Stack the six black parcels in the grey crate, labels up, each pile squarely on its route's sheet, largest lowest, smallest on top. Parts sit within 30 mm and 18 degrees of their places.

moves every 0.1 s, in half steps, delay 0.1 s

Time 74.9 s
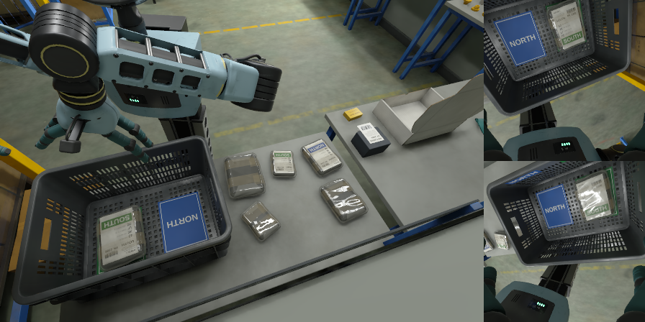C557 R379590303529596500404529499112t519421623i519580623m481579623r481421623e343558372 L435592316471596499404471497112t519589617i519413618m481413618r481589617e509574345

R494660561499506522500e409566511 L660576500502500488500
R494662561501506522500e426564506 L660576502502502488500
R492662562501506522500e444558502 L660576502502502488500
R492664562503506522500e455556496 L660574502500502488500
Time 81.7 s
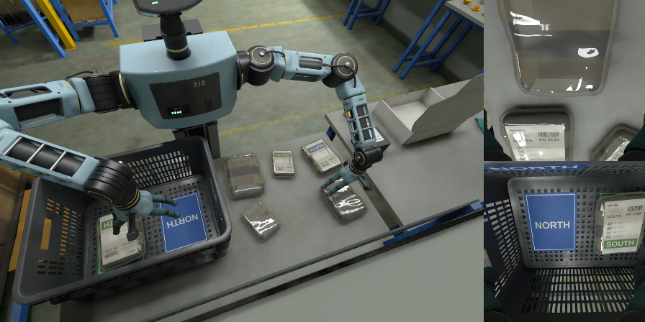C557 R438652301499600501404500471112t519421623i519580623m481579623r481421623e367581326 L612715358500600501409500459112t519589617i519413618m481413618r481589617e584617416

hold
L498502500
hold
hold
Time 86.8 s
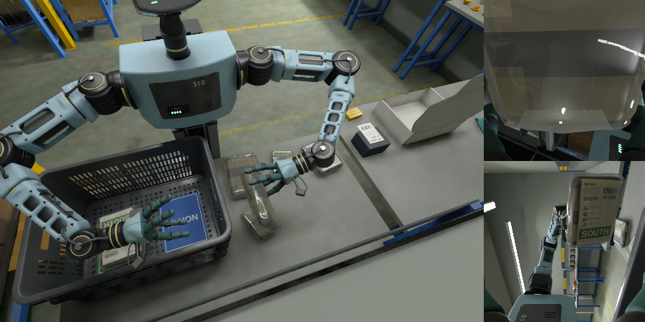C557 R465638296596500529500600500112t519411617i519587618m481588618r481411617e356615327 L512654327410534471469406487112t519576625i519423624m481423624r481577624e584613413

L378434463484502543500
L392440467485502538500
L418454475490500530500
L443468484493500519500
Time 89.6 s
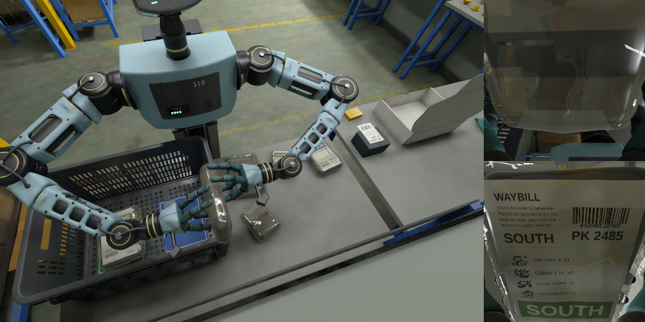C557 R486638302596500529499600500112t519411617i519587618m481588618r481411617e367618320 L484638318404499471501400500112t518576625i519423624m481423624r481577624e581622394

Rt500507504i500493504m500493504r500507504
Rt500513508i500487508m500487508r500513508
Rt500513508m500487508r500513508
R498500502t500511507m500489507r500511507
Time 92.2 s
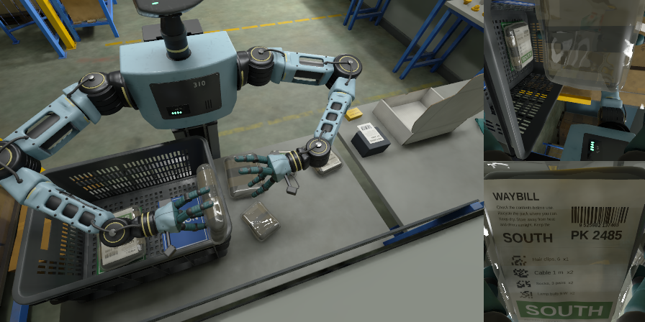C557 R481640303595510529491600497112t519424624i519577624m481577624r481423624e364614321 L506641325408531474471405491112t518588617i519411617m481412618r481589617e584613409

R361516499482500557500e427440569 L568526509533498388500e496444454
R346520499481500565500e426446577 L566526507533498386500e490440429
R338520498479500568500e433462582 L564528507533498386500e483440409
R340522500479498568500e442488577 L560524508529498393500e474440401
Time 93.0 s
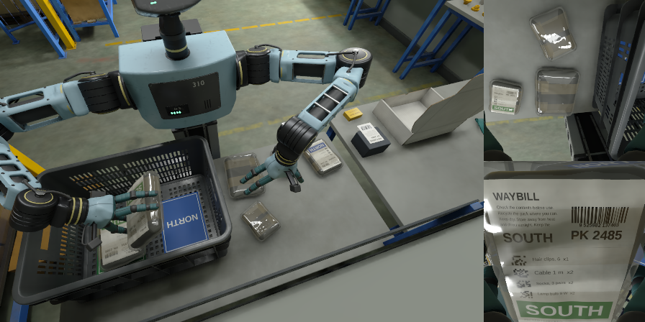C557 R432648302566573520431569478112t519424624i519577624m481577624r481423624e343605344 L527651328490600498405490471112t518588617i519411617m481412618r481589617e580597391

R344524500477500570500
R344524500479500570500 L505500503501500494500
R349522501479498570500
R361522501483500563500
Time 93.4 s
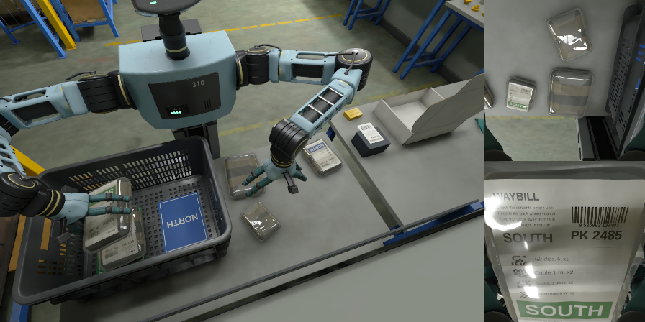C557 R406653301534594509411535472112t519424624i519577624m481577624r481423624e338610353 L529652328500600501404500471112t518588617i519411617m481412618r481589617e578595387

R379518501484500557500e492528531
R407514501488500542500
R438508503492500529500
R466502503496500517500
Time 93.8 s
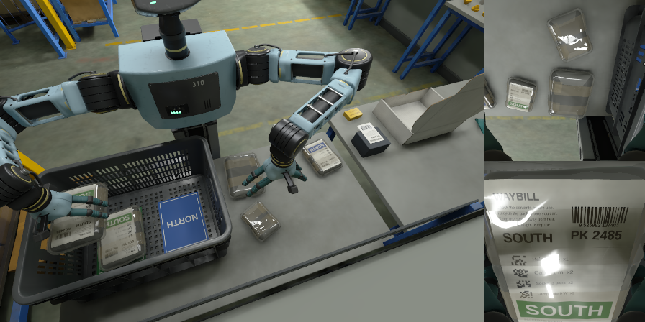C557 R388656301508600501405508470112t519424624i519577624m481577624r481423624e337615359 L528652328500600501404500471112t518588617i519411617m481412618r481589617e578594387

hold
hold
hold
R501498504500498502500
hold
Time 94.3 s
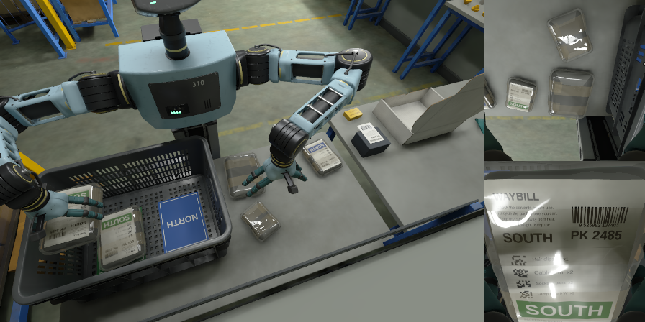C557 R383657301500600500405500470112t519424624i519577624m481577624r481423624e336616360 L529652328500600501404500471112t518588617i519411617m481412618r481589617e578594387

hold
hold
R502496502
L503500504
L505502505
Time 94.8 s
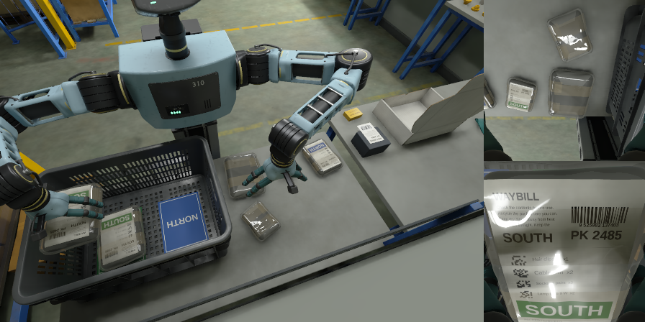C557 R383657301500600500405500469112t519424624i519577624m481577624r481423624e336616360 L529652328500600501404500471112t518588617i519411617m481412618r481589617e578594387

hold
hold
hold
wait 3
B501501500
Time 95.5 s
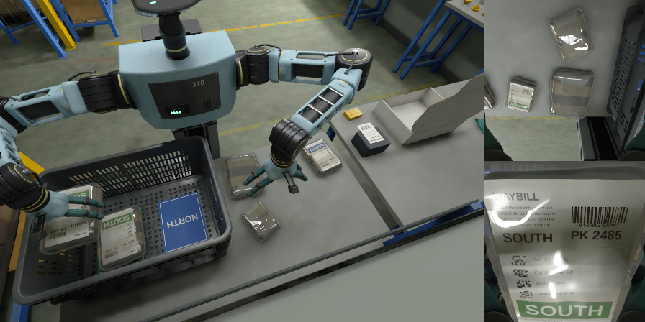C557 R383657301500600500405500469112t519424624i519577624m481577624r481423624e337616360 L529652329500600501404500471112t518588617i519411617m481412618r481589617e578595387

hold
hold
Rt500525508i500459510r500535510
hold
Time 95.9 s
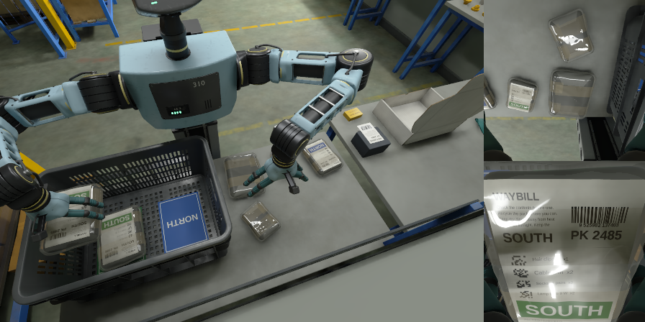C557 R384657301500600500405500469112t519424624i519577624m481577624r481423624e337616360 L529652328500600501404500471112t518588617i519411617m481412618r481589617e579595387

hold
hold
hold
R503510504
R501524504
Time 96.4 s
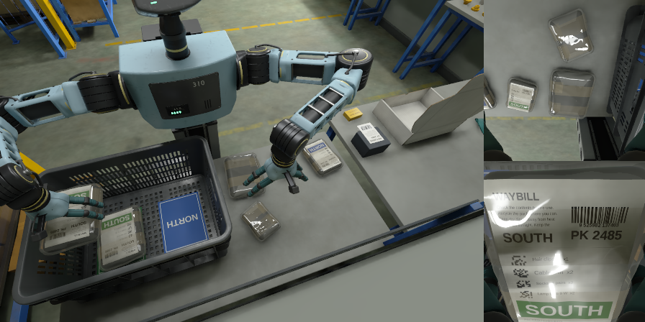C557 R384657301500600500405500469112t519424624i519577624m481577624r481423624e337616360 L529652329500600501404500471112t518588617i519411617m481412618r481589617e579595387

R501550506
R501574508
R501602510
R501620510e497490505
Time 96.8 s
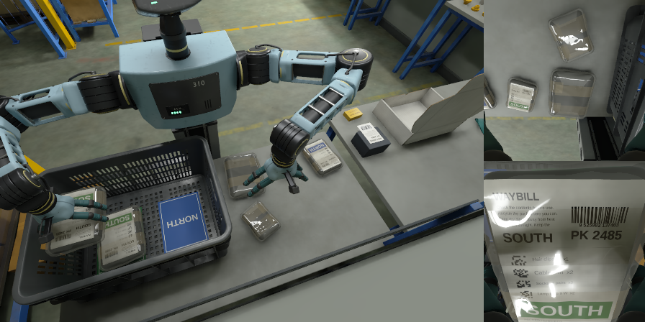C557 R384664301500600500405500469112t519424624i519577624m481577624r481423624e337616361 L529652329500600501404500471112t518588617i519411617m481412618r481589617e579595387

R501634510e501482490
R501642510e503478477
R501642510498502500500e509484462
R501638510e513490452
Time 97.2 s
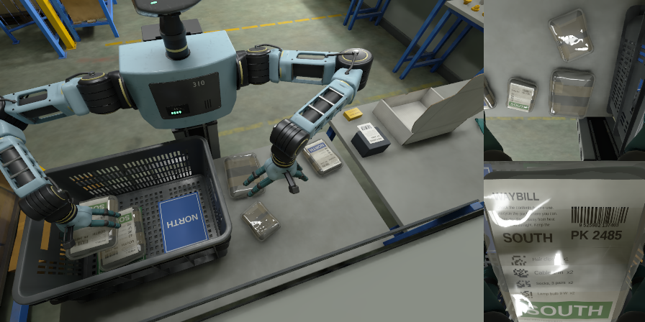C557 R384685302499600501405500470112t519424624i519577624m481577624r481423624e337614360 L529652329500600501404500471112t518588617i519411617m481412618r481589617e579595387

R501624508
R501606506
R501580504
R501556504
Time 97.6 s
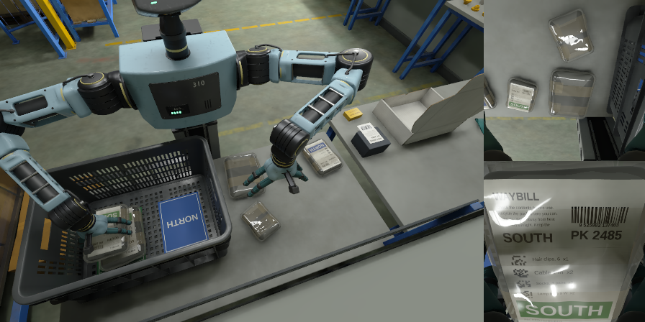C557 R384707303499600500404499470112t519424624i519577624m481577624r481423624e339613351 L529652328500600501404500471112t518588617i519411617m481412618r481589617e579595387

R501534504
R501520504500500498500i500458510r500534509e507506491
Re504506497
hold
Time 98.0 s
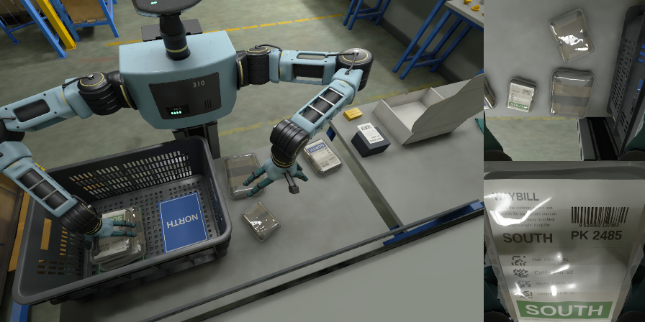C557 R384715303500600500405500470112t519423624i519577624m481577624r481423624e341614347 L529652328500600501404500471112t518588617i519411617m481412618r481589617e579595387

hold
R500502502
hold
hold
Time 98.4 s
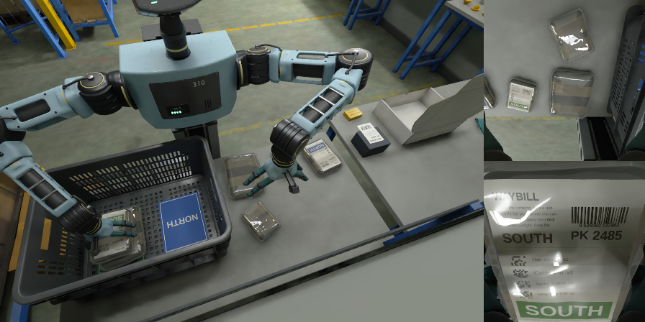C557 R384715303501600500404501470112t519423624i519577624m481577624r481423624e341614348 L529652329500600501404500471112t518588617i519411617m481412618r481589617e579595387

R500500502t500513505i500480508m500481507r500516507
R500498502t500501500i500501500m500501500r500501500
R500494502t500498498i500502498m500502498r500498498
R500490502t500496498i500504497m500504497r500496497
R500482502t500490495i500509494m500510494r500490495
R500472502r500491495
R500448502
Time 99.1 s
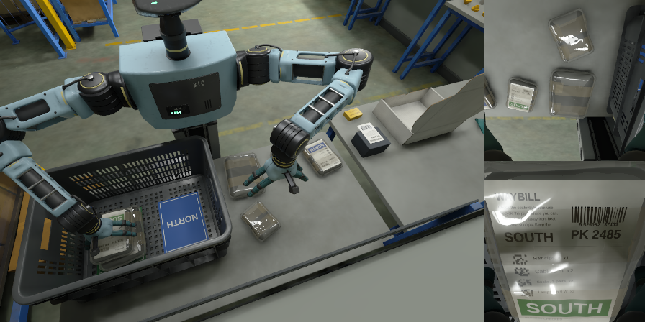C557 R384714303500600500405500470112t519417621i519582621m481582621r481417621e341614348 L529652328500600501404500471112t518588617i519411617m481412618r481589617e579595387

R500422502
R500392502t500499499
R501372504
R500358502
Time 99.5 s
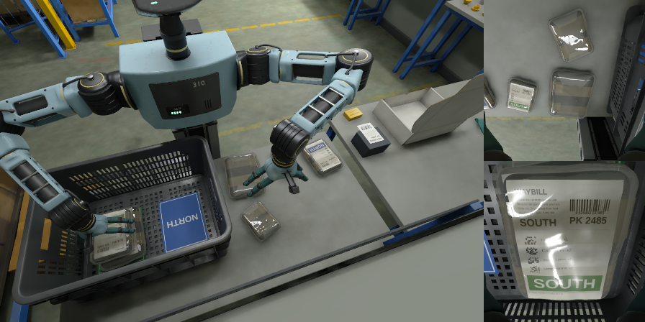C557 R384703303500600500404500470112t519412617i519587618m481589617r481412618e338613354 L529652328500600501404500471112t518588617i519411617m481412618r481589617e579595387

R500352502
R500352502
R500354502
R500368502
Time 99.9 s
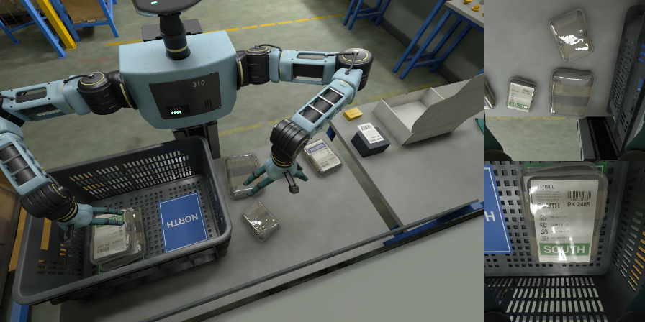C557 R384680303500600499404500470112t519412618i519587618m481589617r481412618e336612362 L529652329500600501404500471112t518588617i519411617m481412618r481589617e579595387

R501384504
R501414504
R501440504
R500466502
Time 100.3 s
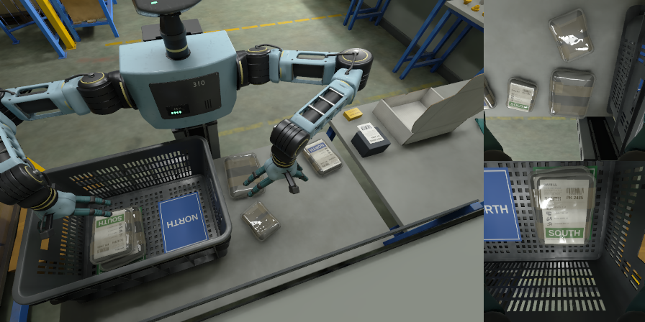C557 R384660303500600499404500470112t519412618i519587618m481589617r481412618e336611363 L529652329500600501404500471112t518588617i519411617m481412618r481589617e579595387

hold
hold
hold
hold
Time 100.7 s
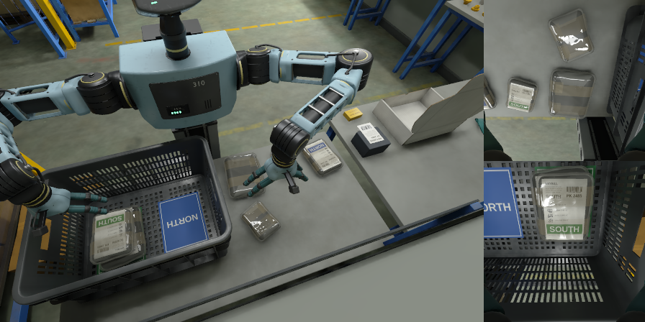C557 R384656303500600500404500470112t519412618i519587618m481589617r481412618e336611362 L529652328500600501404500471112t518588617i519411617m481412618r481589617e579595387

B499503500
B498511500
B496524500
B493537501
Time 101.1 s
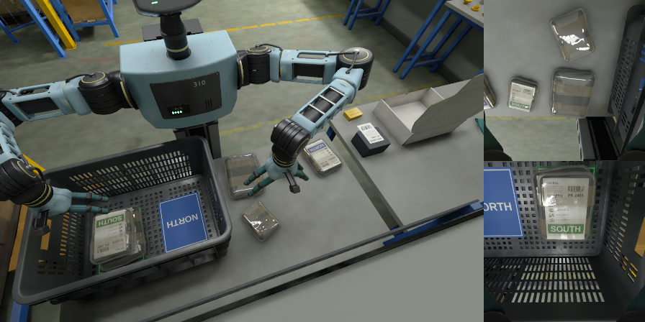C557 R385657304501600500404501470112t519412618i519587618m481589617r481412618e337611363 L531652329500600501404501471112t518588617i519411617m481412618r481589617e580595388

B490549501
B489557501
B488563501
B487565501
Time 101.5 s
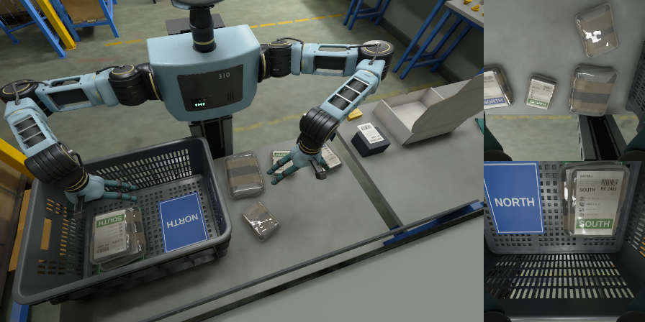C557 R402656313500600500405500470112t519412618i519587618m481589617r481412618e354611371 L548652338500600501404500471112t518588617i519411617m481412618r481589617e597595397

B487565501
B488563501
B489558501
B490550501
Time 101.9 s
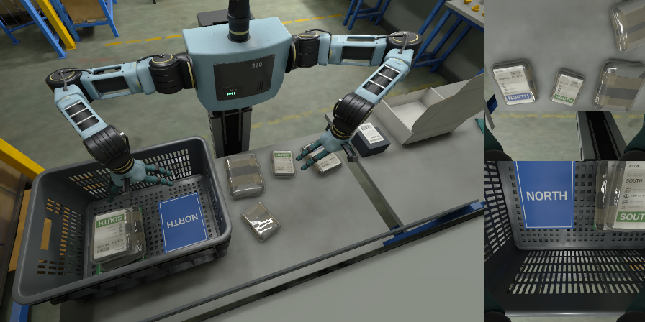C557 R430656327500600500405500470112t519412618i519587618m481589617r481412618e378611384 L575652353500600501404500470112t518588617i519411617m481412618r481589617e621595410

B492539501
B495528500
B498514500
hold
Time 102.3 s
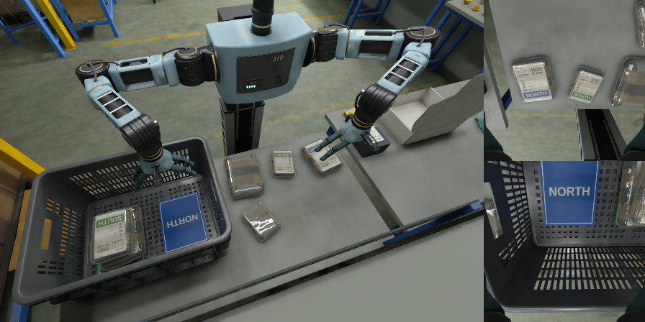C557 R444655334500600500405500470112t519412618i519587618m481589617r481412618e394611392 L589652361500600501405500470112t518588617i519411617m481412618r481589617e637595418

hold
hold
hold
hold
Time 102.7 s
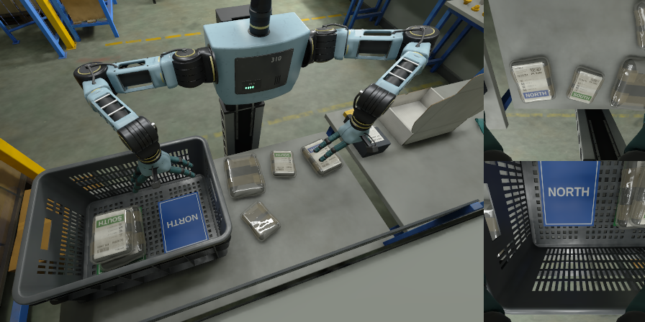C557 R443656333500600500405500470112t519412618i519587618m481589617r481412618e395611392 L588652360500600501405500470112t518588617i519411617m481412618r481589617e637595419

hold
hold
hold
hold
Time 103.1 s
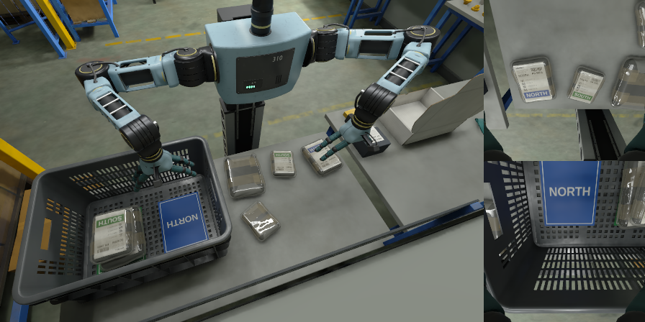C557 R443656334500600500405500470112t519412618i519587618m481589617r481412618e395611392 L589652360500600501405500470112t518588617i519411617m481412618r481589617e637595419

hold
hold
R503498504t500501501i500499501r500501501
R513500506t500512508i500489507m500488507r500512508
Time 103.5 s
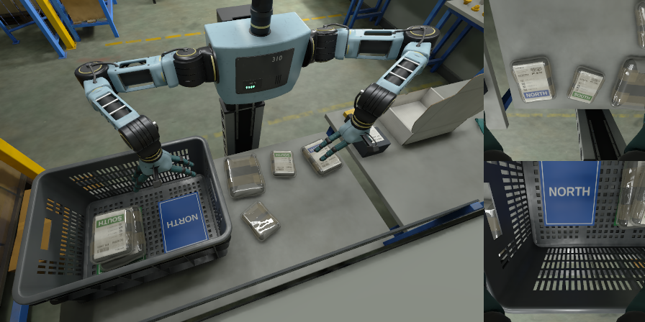C557 R443656334500600500405500470112t519412618i519587618m481589617r481412618e395611393 L589652360500600501405500470112t518588617i519411617m481412618r481589617e637595419

R527504508500502500500
R555510515500504500500m500489507
R582514521500506500500m500498501r500501500
R613518531500506500500m500497502r500502501
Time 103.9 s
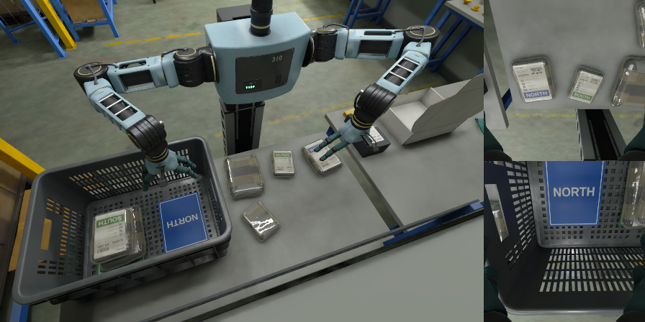C557 R447657335500600500404500471112t519423625i519578624m481579623r481422625e395610391 L588652360500600501405500470112t518588617i519411617m481412618r481589617e637595419

R637520537500508500500
R650518548500510498500
R655514553500510498500
R654512561500510498500e586478379
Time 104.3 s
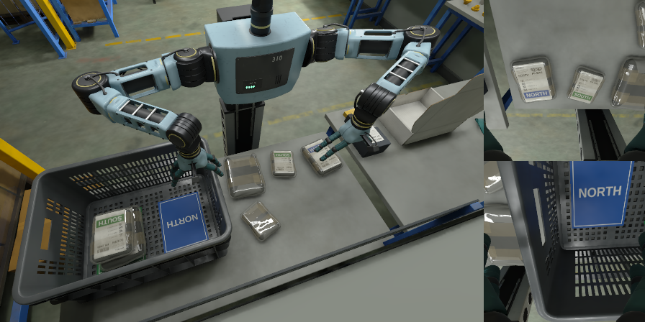C557 R470660341499600500403499476112t519424625i519576625m481577625r481424625e401608377 L589652360500600501405500470112t518588617i519411617m481412618r481589617e637595419

R653510565500510498500
R647510568500510498500
R643514571500510498500
R638522576500508498500
